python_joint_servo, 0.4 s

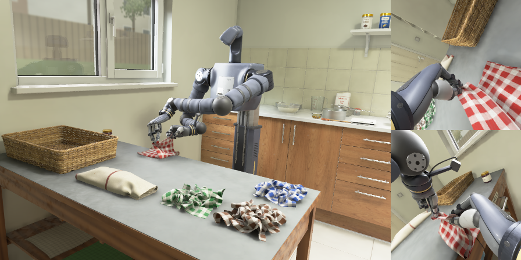R joints 5 27 -64 117 -67 -77 155, 451 -72 95, 85 44 -28, 50 -85 19, 0, tips 15 37 127, 24 47 125, 6 48 125, -10 43 56, -22 42 51. L joints 69 5 -91 86 21 -93 69, 574 -33 96, 17 34 -93, -98 13 -14, 0, tips 15 -38 125, 25 -49 125, 7 -52 127, -10 -43 56, -22 -42 51. Torso joints 710. Base. Camera 1388 1188 463, -65 -73 -21, -75 66 4
right.servo_j([0.087, 0.468, -1.116, 2.046, -1.163, -1.347, 2.705])
right.gripper.move(0.000)
right.move_thumb(0.015, 0.037, 0.127)
right.move_index(0.024, 0.047, 0.125)
right.move_middle(0.006, 0.048, 0.125)
right.move_ring(-0.010, 0.043, 0.056)
right.move_little(-0.022, 0.042, 0.051)
left.servo_j([1.212, 0.084, -1.583, 1.509, 0.368, -1.621, 1.210])
left.gripper.move(0.000)
left.move_thumb(0.015, -0.038, 0.125)
left.move_index(0.025, -0.049, 0.125)
left.move_middle(0.007, -0.052, 0.127)
left.move_ring(-0.010, -0.043, 0.056)
left.move_little(-0.022, -0.042, 0.051)
torso.move(0.710)
base.move(0.000, 0.000, 0.000)

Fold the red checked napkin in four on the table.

right.servo_j([0.061, 0.538, -1.063, 2.020, -1.080, -1.288, 2.843])
right.move_thumb(0.020, 0.085, 0.101)
right.move_index(0.017, 0.029, 0.115)
right.move_middle(0.004, 0.029, 0.113)
right.move_ring(-0.011, 0.044, 0.055)
right.move_little(-0.021, 0.042, 0.051)
left.servo_j([1.187, -0.081, -1.644, 1.267, 0.334, -1.599, 1.184])
left.move_thumb(0.021, -0.080, 0.102)
left.move_index(0.017, -0.030, 0.116)
left.move_middle(0.004, -0.030, 0.113)
left.move_ring(-0.010, -0.043, 0.055)
